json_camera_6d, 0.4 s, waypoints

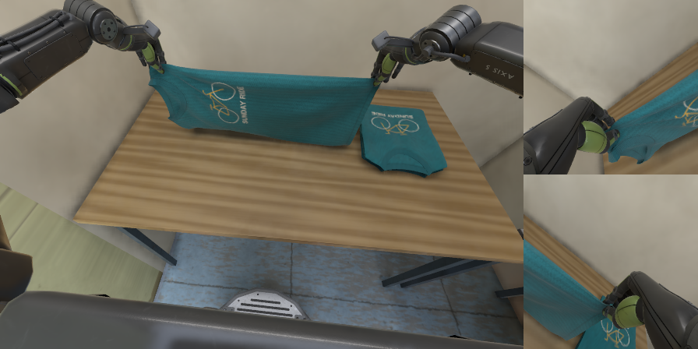R 319 -264 598, 2 39 92, 4 -92 39, 0, tips 15 39 124, 22 52 126, 2 48 124, -12 47 122, -28 49 110. L -299 -312 635, 1 40 91, -10 91 -40, 0, tips 20 -43 123, 22 -58 127, 1 -51 125, -13 -47 121, -28 -49 109. Base. Head 6 54. Camera 627, 0 -58 -82
{"right": {"position": [0.319, -0.264, 0.598], "rotation": [-0.999, -0.029, 0.031, 0.038, -0.918, 0.394], "gripper": 0.000, "thumb": [0.015, 0.039, 0.124], "index": [0.022, 0.052, 0.126], "middle": [0.002, 0.048, 0.124], "ring": [-0.012, 0.047, 0.122], "little": [-0.028, 0.049, 0.110]}, "left": {"position": [-0.299, -0.312, 0.635], "rotation": [0.995, 0.084, -0.050, -0.097, 0.910, -0.402], "gripper": 0.000, "thumb": [0.020, -0.043, 0.123], "index": [0.022, -0.058, 0.127], "middle": [0.001, -0.051, 0.125], "ring": [-0.013, -0.047, 0.121], "little": [-0.028, -0.049, 0.109]}, "base": [0.000, 0.000, 0.000], "head": [0.098, 0.950]}

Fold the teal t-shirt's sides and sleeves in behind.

{"right": {"position": [0.320, -0.272, 0.603], "rotation": [-0.999, -0.030, 0.033, 0.041, -0.920, 0.391], "gripper": 0.000, "thumb": [0.022, 0.081, 0.099], "index": [0.018, 0.025, 0.112], "middle": [0.005, 0.038, 0.118], "ring": [-0.012, 0.047, 0.122], "little": [-0.028, 0.049, 0.110]}, "left": {"position": [-0.299, -0.319, 0.640], "rotation": [0.995, 0.084, -0.049, -0.097, 0.911, -0.401], "gripper": 0.000, "thumb": [0.021, -0.079, 0.100], "index": [0.019, -0.027, 0.112], "middle": [0.005, -0.039, 0.118], "ring": [-0.013, -0.048, 0.122], "little": [-0.028, -0.050, 0.109]}, "base": [-0.009, 0.000, 0.000], "head": [0.097, 0.950]}
